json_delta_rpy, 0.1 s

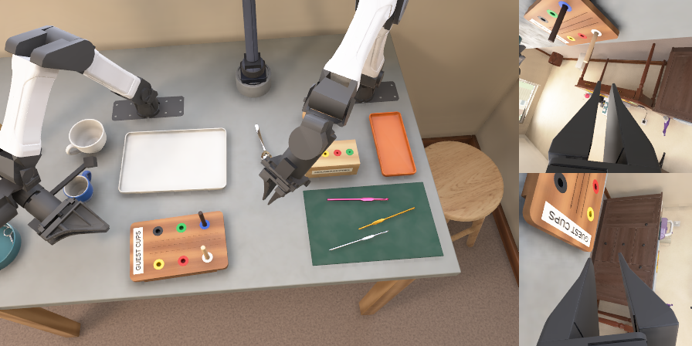R 445 -350 98, 59 72 -38, 21 32 93, 28. L 433 11 153, 43 -64 -63, 73 66 -17, 11. Camera 800 -14 950, -47 1 -88, 7 100 -3

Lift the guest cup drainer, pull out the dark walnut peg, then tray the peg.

{"right": {"position": {"x": 2.0, "y": 0.5, "z": -7.5}, "rotation": {"roll": 1.4, "pitch": 0.7, "yaw": -0.6}}, "left": {"position": {"x": 6.3, "y": -19.7, "z": -9.3}, "rotation": {"roll": 1.7, "pitch": -1.0, "yaw": -2.8}, "grip": 0.19}}
